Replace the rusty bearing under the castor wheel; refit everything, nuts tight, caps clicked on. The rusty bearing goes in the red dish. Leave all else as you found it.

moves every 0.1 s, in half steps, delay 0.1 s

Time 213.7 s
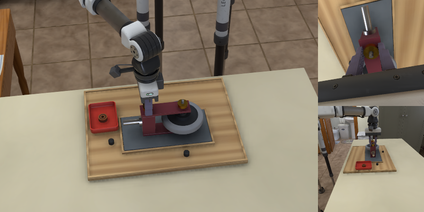C547 R489779509501600500485500599029e441717586

hold
hold
R500500500500502500511
hold
hold
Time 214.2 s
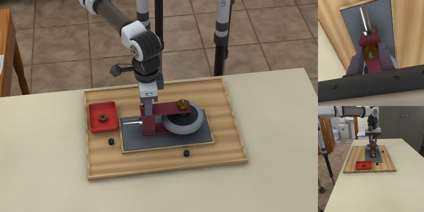C547 R489779509501600500488500599031e441717586

hold
hold
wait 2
R500480500
R496462499500500500494
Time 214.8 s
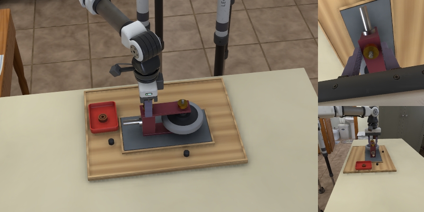C547 R489778509501600500488500599040e441717586

R473462490500496500500
R444484481500494500500
R410526468500490500500
R394566462500488500500
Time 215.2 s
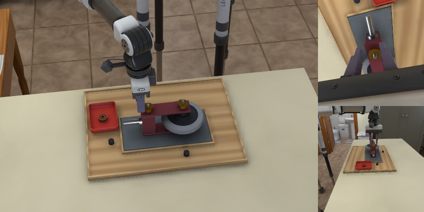C547 R481773506501600500486500599034e441715587

R397598463500488502500
R417606471500488502500
R451590483499490502500
R478564493498492500500
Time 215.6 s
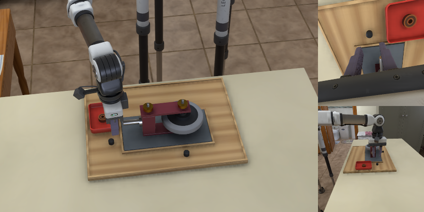C547 R463791500501600501477499597034e438725586

R493532498498494500500
hold
hold
hold
R502516500
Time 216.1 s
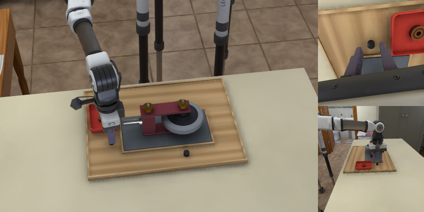C547 R461797499500600500474500597034e437730586

R502532500
R502538501
R500528500
R500514500
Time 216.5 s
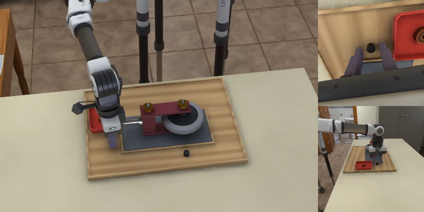C547 R462803499500600500474500597034e437732586

hold
hold
R500500500500500500466
hold
hold
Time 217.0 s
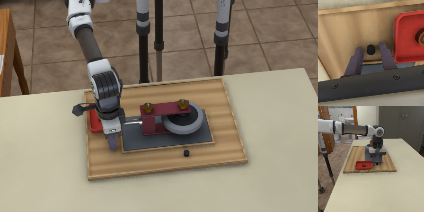C547 R462804499500600500474500597034e437733586

hold
hold
hold
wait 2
R500484500
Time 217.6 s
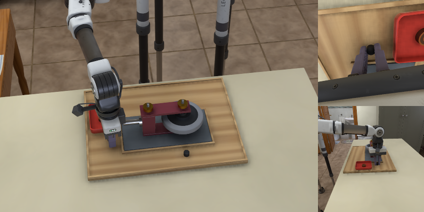C547 R462804499500600500474500597015e437733586

R502464501
R514422505
R529390509e506448507
R556370519e510440506
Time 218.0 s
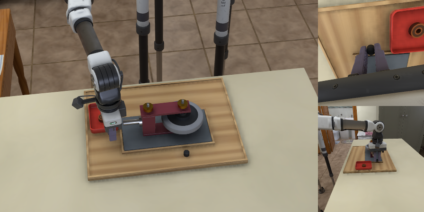C547 R463794500500600500474500597015e437729586

R579376528e515434505
R594390533e519436502
R599410534
R581442530
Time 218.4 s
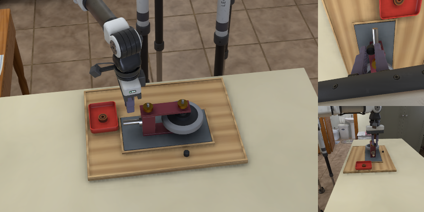C547 R479770505500600500474500597015e440717588

R556472519
R527492510
R511500504
hold
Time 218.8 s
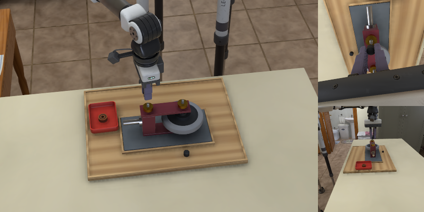C547 R489764509500600500474500597015e442711587

hold
hold
R500514500
R502528500
R502536501
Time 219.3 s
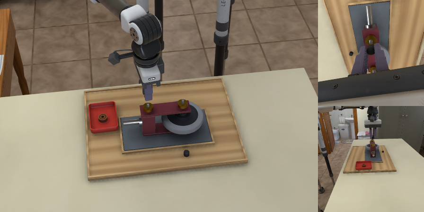C547 R489766509500600500474500597015e442712587

R500534500
R498528500
R500524500
R502522500
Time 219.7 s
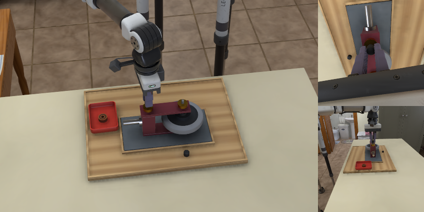C547 R489772509500600500474500597015e441714586

R500524500
R500522500
R500528500
hold
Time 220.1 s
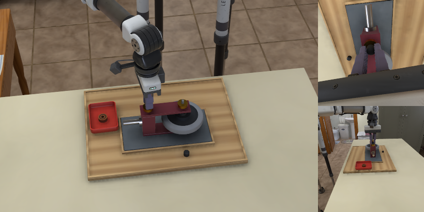C547 R489774509500600499474501597015e441715586

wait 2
R498512500
R498502500
R498498500
R500496500
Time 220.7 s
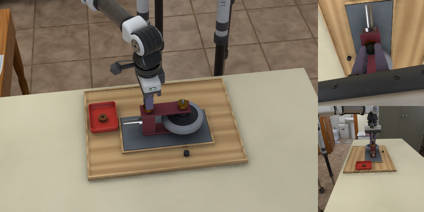C547 R489774509500600500474500597015e441715586

hold
hold
R500496500500500500518
R498498500
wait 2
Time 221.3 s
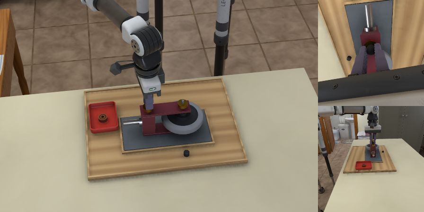C547 R489774509500600500474500597022e441715586

hold
hold
hold
R500484500
R504464499500498500500
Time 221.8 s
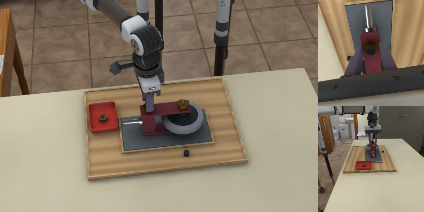C547 R489774509500600500474500597033e441715586

R514446490500480500500
R528450479500456500500
R552488459500434500500
R573536443500420500500
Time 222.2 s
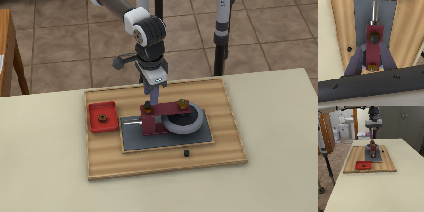C547 R492764506500600500456500590033e444712584

R585582434500412502500
R583604435500410502500
R574614441500410500500
R562612450500414500500
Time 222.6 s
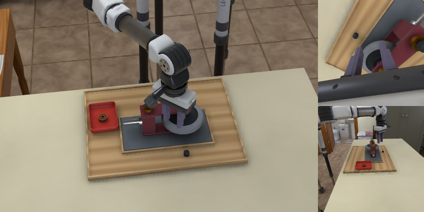C547 R509781494500600501413500549033e454722569

R542590467498424500500
R522562482498440500500
R506530492498464499500
hold
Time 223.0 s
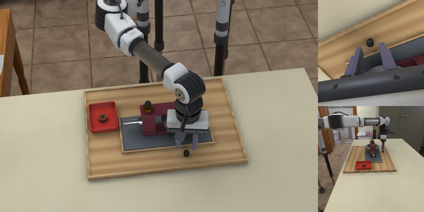C547 R516797488500600501400500503033e462733561

hold
hold
R500510502
R500522502
R500530502
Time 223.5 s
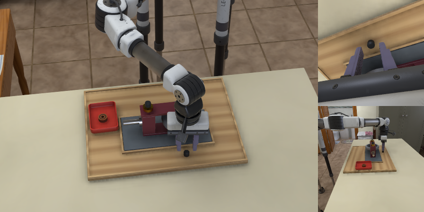C547 R516798488501600500400501500033e462734561

R500528500
R500524500
R500516500
hold
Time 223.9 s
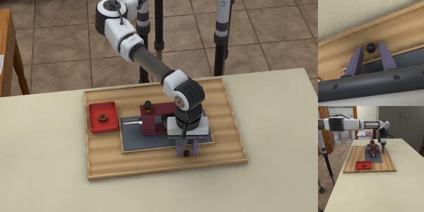C547 R516803488501600500400501500033e462737560

R500502500
R500500500500500500466
hold
hold
hold
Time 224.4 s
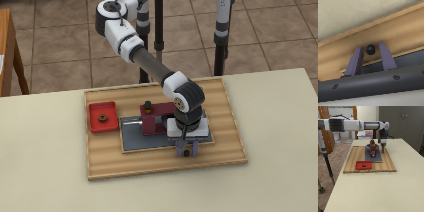C547 R516804488501600500400501500033e462737560

hold
hold
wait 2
R500484500
R500464502
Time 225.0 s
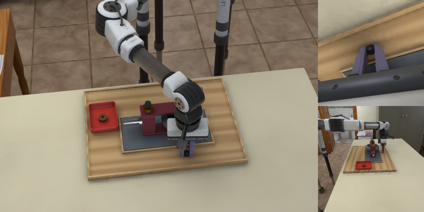C547 R516804488501600500400501500015e462737560

R499426506e496466507
R498394517e491456513
R495374540e476440528
R492376570
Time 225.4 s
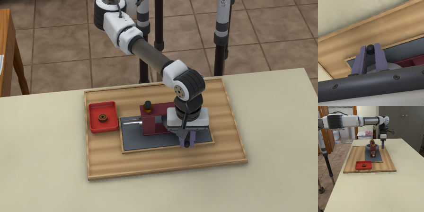C547 R516791489501600500400501500015e461731562

R491390591
R492408595
R494440578
R494468553
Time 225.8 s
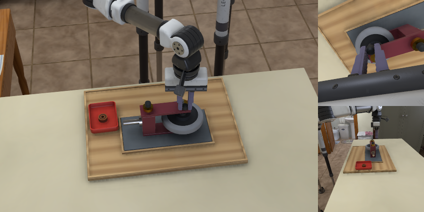C547 R515768505501600499400501500015e453719572

R496490528
hold
hold
hold
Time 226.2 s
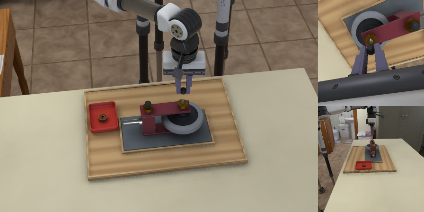C547 R514764512501600500400501500015e449716576

hold
R500514500
R499528502
R499536502
R498534500
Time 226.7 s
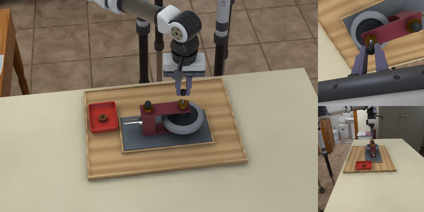C547 R514767512501600500400501500015e449717576

R500530500
R500526500
R500522500
R500522500
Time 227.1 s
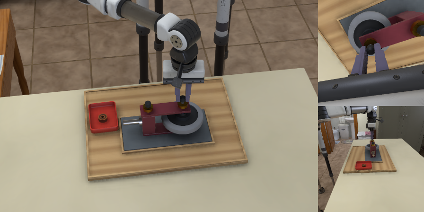C547 R513773513501600500400501500015e448720575

R500520500
R500526500
R500526500
hold
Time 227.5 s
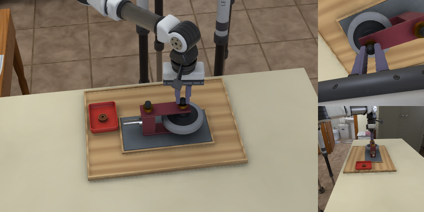C547 R513774512501600499400501500015e448721575

hold
R500512500
R500500500
R500496500
R500494500
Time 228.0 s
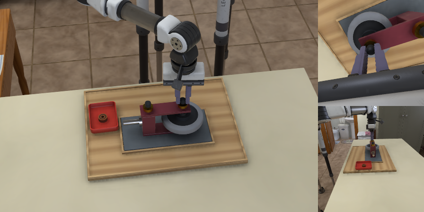C547 R513774512501600500400501500015e448721575

hold
hold
R500496500500500500518
hold
R500498500
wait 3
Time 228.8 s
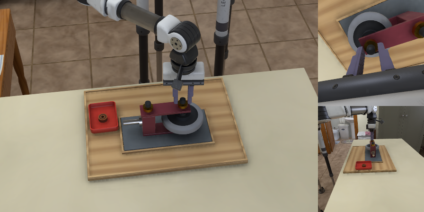C547 R513774512501600500400501500034e448720575

hold
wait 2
R500482500
R501464504500500500540
R500444518500500500540
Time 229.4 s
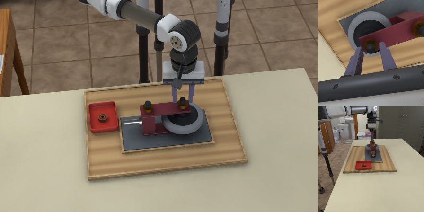C547 R513772512501600500400501500033e448720575

R499436539500502500540
R498432570500502500540e479468540
R498434593500500500528e471470552
R499446599
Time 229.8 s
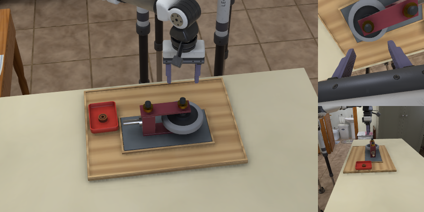C547 R513759522501600500400501501073e446714580

R499462591502500500500
R500482568
R500496543
R500502518
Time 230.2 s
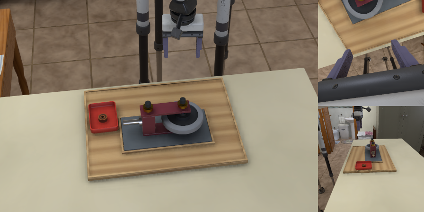C547 R513752538500600499400500500080e441709591

R499502506
hold
hold
hold
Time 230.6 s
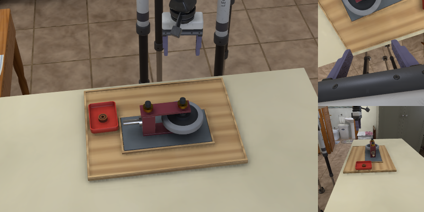C547 R513753540501600500400501500080e440709592

hold
hold
hold
hold
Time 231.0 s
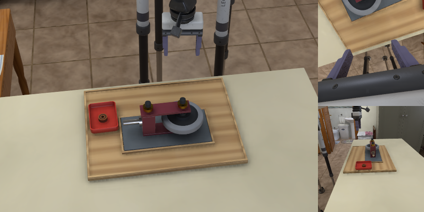C547 R513753540501600500400501500080e440710592

done
